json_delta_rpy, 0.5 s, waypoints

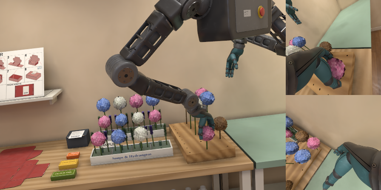R 250 -395 340, -25 49 -83, 77 -43 -48, 96, tips 15 -12 123, 21 106 124, 4 106 125, -13 107 122. L 137 37 121, 0 1 -100, -8 100 1, 66, tips 15 -4 124, 24 -86 125, 6 -84 125, -10 -40 66. Base. Camera -635 1067 617, 74 -64 -21, -67 -74 -11

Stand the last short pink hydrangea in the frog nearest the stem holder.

{"right": {"position": {"x": 0.1, "y": 0.0, "z": 0.0}}, "left": {"position": {"x": -0.1, "y": -0.1, "z": 22.2}, "grip": 0.51, "thumb": {"thumb_x": 0.9, "thumb_y": -7.2, "thumb_z": 0.6}, "index": {"index_x": 0.0, "index_y": 4.0, "index_z": 0.2}, "middle": {"middle_x": 0.0, "middle_y": 1.0, "middle_z": 0.0}, "ring": {"ring_x": 0.0, "ring_y": 0.0, "ring_z": -4.1}}, "base": {"forward": -0.1, "left": -0.1, "turn_left": 0.0}}
